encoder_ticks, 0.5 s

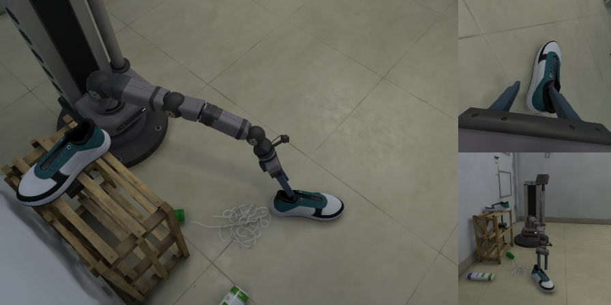R joints -22 81 23 -13 41 154, 777 250 74, 59 8 -80, 68 -58 44, 78. Torso joints 7. Camera 1027 -346 1409, -34 36 -87, 74 67 -1
1794,2968,2315,1897,2513,3798,78,7

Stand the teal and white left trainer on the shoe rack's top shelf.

1791,2894,2425,1983,2492,3913,78,7
